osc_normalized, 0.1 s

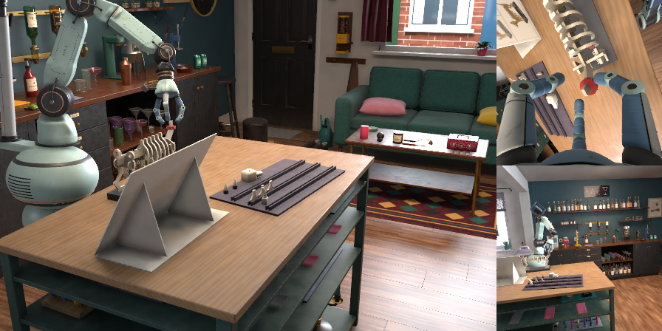R 156 -399 226, -32 -25 -91, 82 42 -40, 51, tips 0 -34 146, 29 17 146, -29 17 147. Base. Camera -1413 -1530 683, 85 43 -32, 45 -89 0

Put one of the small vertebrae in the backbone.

[0.000, 0.000, 0.000, 0.000, 0.000, 0.000, 0.27, 0.000, 0.000, 0.000, 0.000, 0.000, 0.000, 0.000, 0.000, 0.000, 0.000, 0.000, 0.000]
